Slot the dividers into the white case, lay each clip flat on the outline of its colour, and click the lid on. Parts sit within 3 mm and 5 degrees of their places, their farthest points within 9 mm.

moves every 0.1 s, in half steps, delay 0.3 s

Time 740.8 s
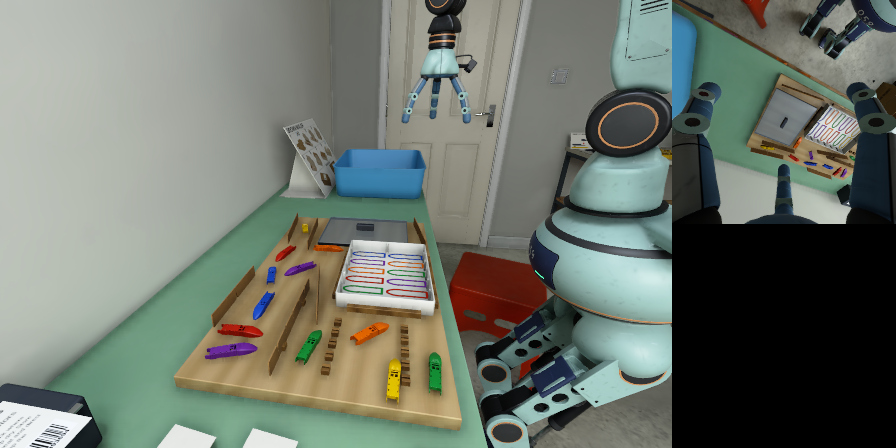C523 R562511462501600500478500402142t500418647i571541647m429541647e625418412

hold
B500502500
B500507500
B499513500
B499519500
B499525500
B499529500
B499532500
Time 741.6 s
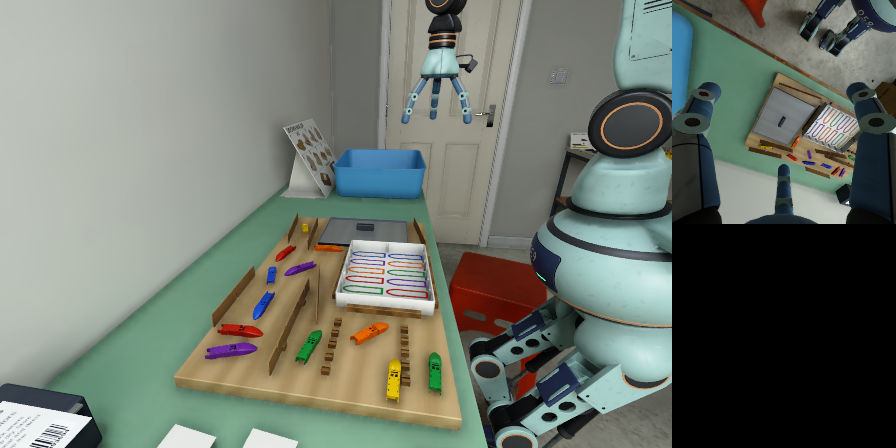C523 R561512459501600500478500402142t500418647i571541647m429541647e625418410

B499534500
B498534500
B498533499
B499531499
B499527500
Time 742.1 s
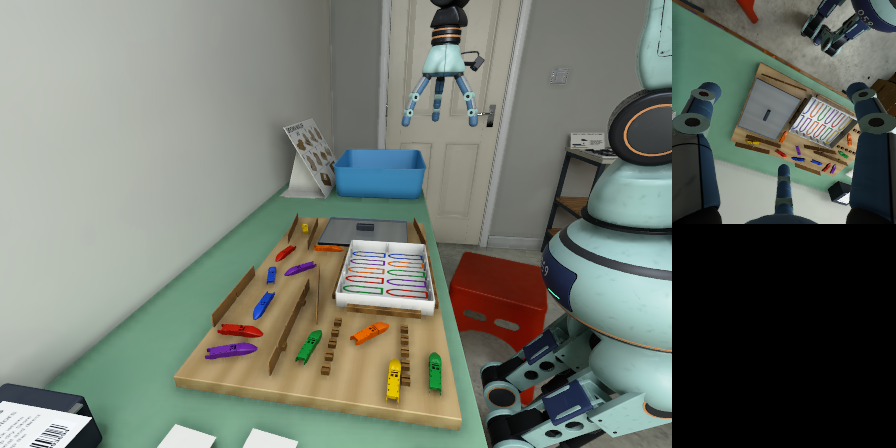C523 R558511440501600500478500402142t500418647i571541647m429541647e621418390

B499523500
B499517500
B500511500
B500505500
hold
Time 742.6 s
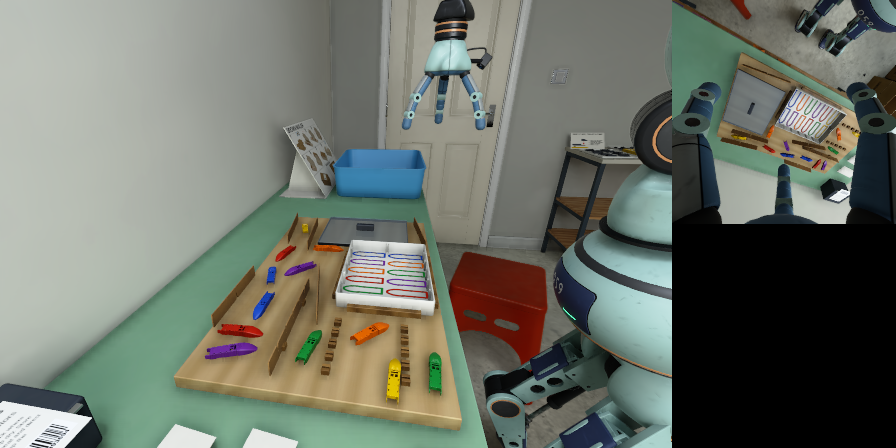C523 R555511427501600500478500402142t500418647i571541647m429541647e619418378

hold
hold
hold
hold
R486510487t500511500i491495500m509495500
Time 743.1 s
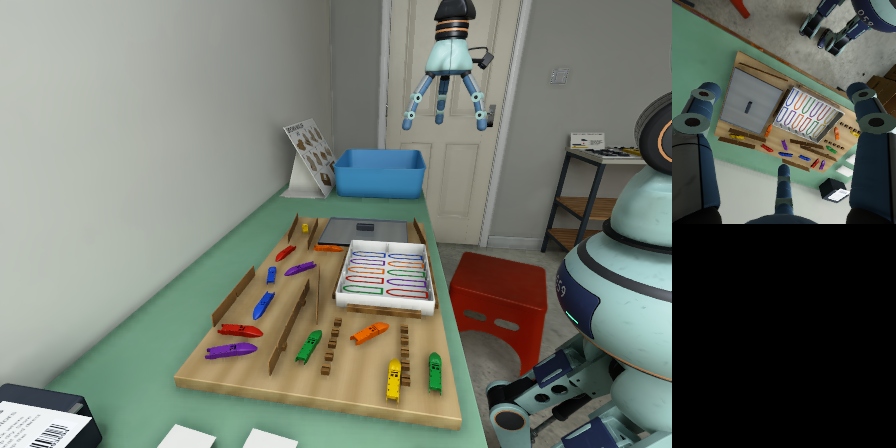C523 R555511425501600500478500402142t500418647i571541647m429541647e618418375

R471520473500498500500t500512500i490494500m510494500
R460528463500494500500t500511500i490495500m510495500
R453530458500488500500t500507499i491495499m509495499
R452532456500480500500t500506500i491495500m509495500
R452534456499474502500t500505500i491494500m509494500
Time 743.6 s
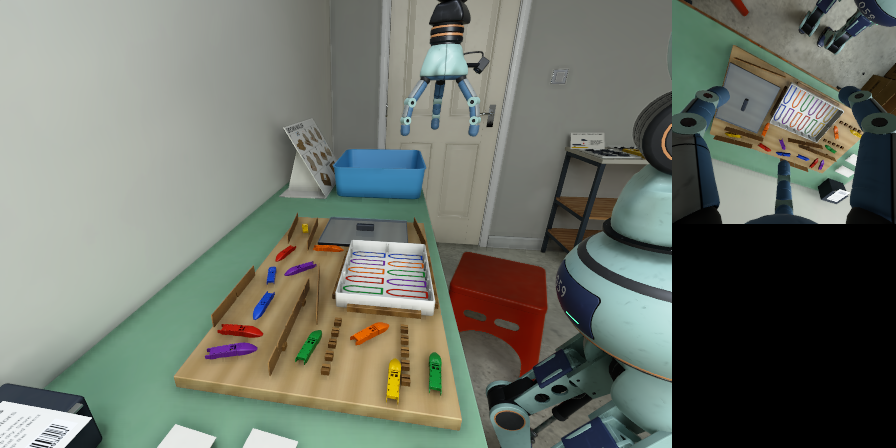C523 R551514421501600500479500402127t500429647i562536647m438536647e617419376

R452534454497468501500t500506500i490494500m510494500
R450534455499466502500t500507500i490494500m510494500
R452534456499468502500t500508500i490494500m510495500
R454532457499468502500t500508500i490494500m510494500
R454532457499468502500t500508500i490494500m510494500
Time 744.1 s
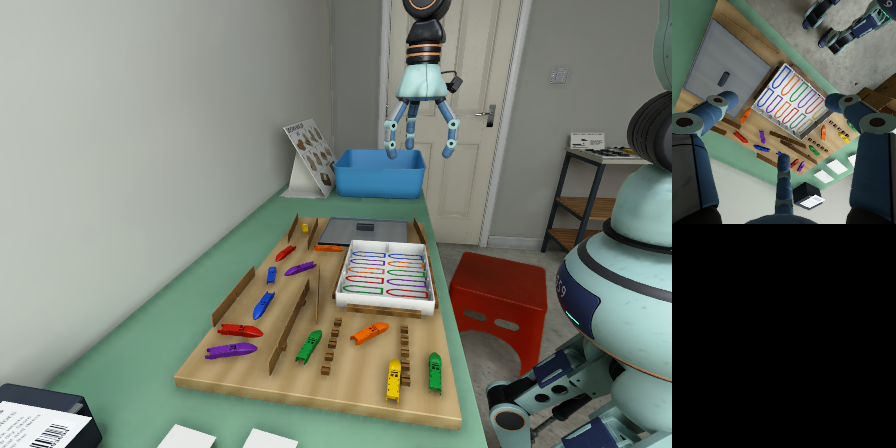C523 R538523409501600500503500400101t500438647i549528647m451528647e609420379

R452534456500468500500t500508500i490494500m510494500
R450534455500468500500t500509500i489494500m511494500
R452532456497468501500t500511500i489494500m511494500
R452532456497468501500t500512500i489494500m511494500
R454534457499468502500t500512500i489494500m511494500
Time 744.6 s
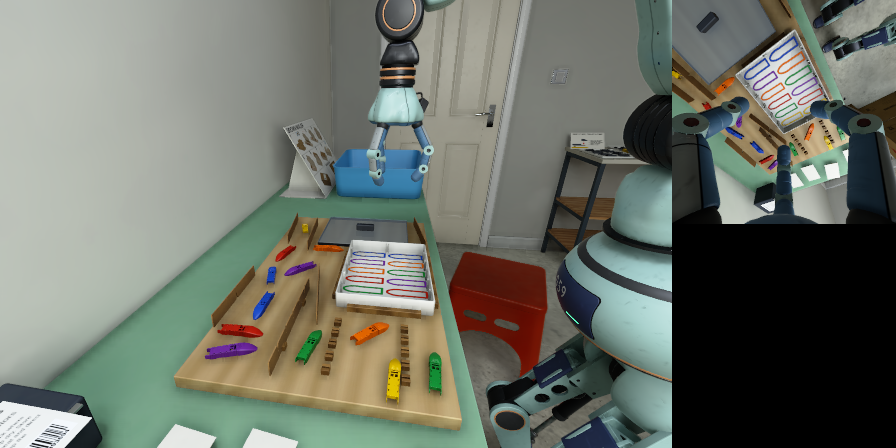C523 R523534396501600501536500407068t500451647i533519647m467519647e594425380

R454534457499468502500t500512500i490494500m510494500
R452532456499468502500t500513500i495497500m505497500
R452532456500468500500t500513500i496498500m504498500
R454532457500468500500t500503499i495497498m505497498
R452534456499468502500t500510495i484491492m516491492
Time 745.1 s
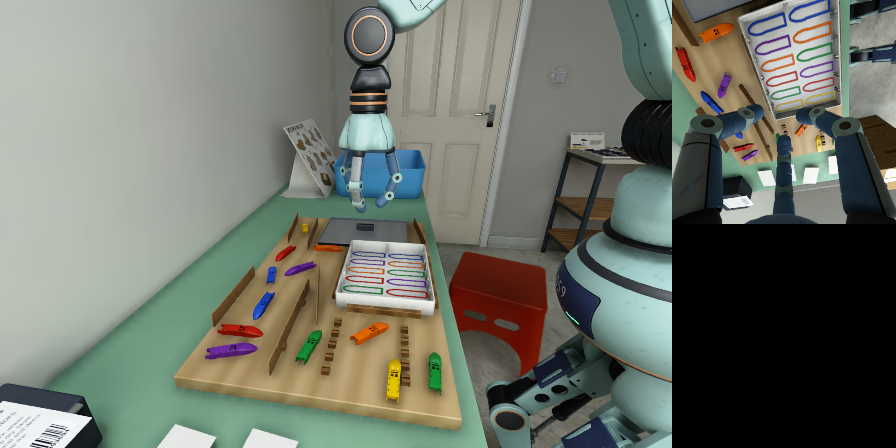C523 R511542385501600500560500420036t500467647i520511647m480512647e583430379

R452534456499468502500t500504499i495497498m505497498
R452534456499468502500t500513496i489493494m511493494
R452534456499468502500t500516494i485492490m515491490
R454536457499468502500t500497501i505503502m495503502
R455538459499468502500t500493505i511508506m489507506
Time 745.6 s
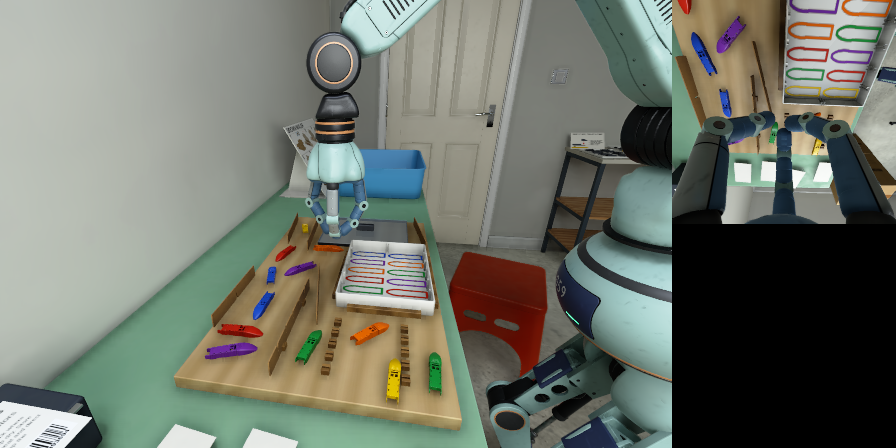C523 R498551373501600501582500442011t500481644i509505643m491505643e570439375

R457542460499468502500t500491505i511508506m489508506
R460546463499470502500t500497502
R466554469500474500500
R472558476500480500500m499501500
R484556484499488502500
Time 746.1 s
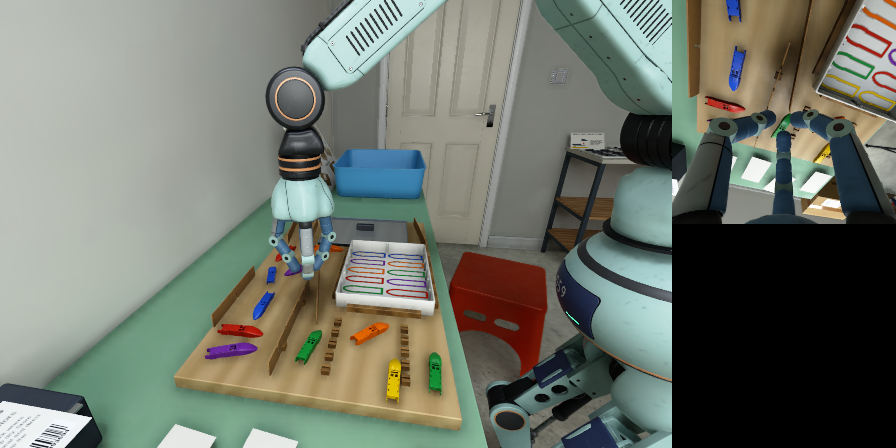C523 R485561361500600500595500470021t500480647i515509646m485508646e558451370

R494546494
R499526497
hold
hold
hold
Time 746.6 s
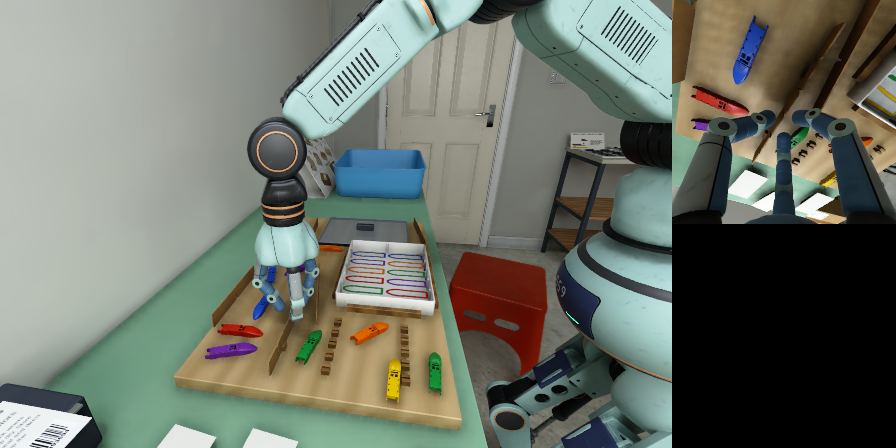C523 R480575357500600500598500482023t500480646i517510647m483510647e550463366

R502508505
R503516510
R502518507
R501516503500498500500
R500510500
R500504500500500500500
